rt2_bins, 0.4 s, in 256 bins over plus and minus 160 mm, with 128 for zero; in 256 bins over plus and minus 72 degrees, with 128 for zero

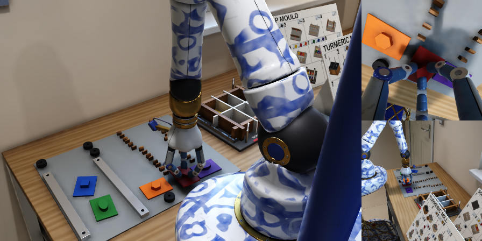R 358 -71 38, -1 0 -100, -24 -97 0, 19, tips 0 -17 146, 15 9 146, -15 9 146. Base. Camera -131 470 662, 57 -62 -54, -73 -68 1

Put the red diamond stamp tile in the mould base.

0 133 111 179 128 127 129 248 128 128 128 128 128 128 128 128 128 128 128 128
